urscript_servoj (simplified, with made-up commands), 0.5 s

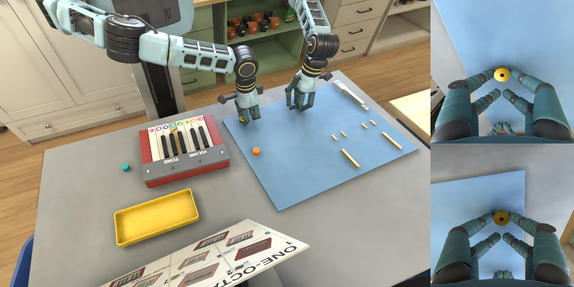R joints 89 -22 -112 53 -76 66 83, 435 184 25, 2 11 -99, -98 19 0, 25, tips 19 -21 130, 19 20 131, -19 8 127, -19 -11 127. L joints 68 69 -80 92 -89 77 10, 467 358 26, -3 -16 -99, 98 -19 0, 25, tips 19 20 131, 19 -21 131, -19 -10 128, -19 8 127. Torso joints 700. Base. Camera 922 -153 630, -57 24 -79, 45 89 -5
right: servoj([1.5493, -0.3771, -1.9558, 0.9184, -1.3351, 1.1495, 1.4488])
right: rq_move(198)
right: set_thumb([0.019, -0.021, 0.130])
right: set_index([0.019, 0.020, 0.131])
right: set_middle([-0.019, 0.008, 0.127])
right: set_ring([-0.019, -0.011, 0.127])
left: servoj([1.1821, 1.2084, -1.3979, 1.6095, -1.5557, 1.3494, 0.1824])
left: rq_move(199)
left: set_thumb([0.019, 0.020, 0.131])
left: set_index([0.019, -0.021, 0.131])
left: set_middle([-0.019, -0.010, 0.128])
left: set_ring([-0.019, 0.008, 0.127])
set_torso([0.700])
set_base([0.000, 0.000, 0.0000])

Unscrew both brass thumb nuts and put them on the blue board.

right: servoj([1.6503, -0.2723, -1.9158, 1.0765, -1.3156, 1.1964, 1.4789])
right: rq_move(186)
right: set_thumb([0.019, -0.023, 0.131])
right: set_index([0.019, 0.024, 0.131])
right: set_middle([-0.019, 0.022, 0.131])
right: set_ring([-0.019, -0.022, 0.131])
left: servoj([1.2211, 1.2098, -1.3723, 1.6446, -1.5454, 1.4099, 0.2267])
left: rq_move(180)
left: set_thumb([0.018, 0.024, 0.131])
left: set_index([0.019, -0.024, 0.131])
left: set_middle([-0.019, -0.022, 0.131])
left: set_ring([-0.019, 0.023, 0.131])
set_base([0.000, 0.000, 0.0001])
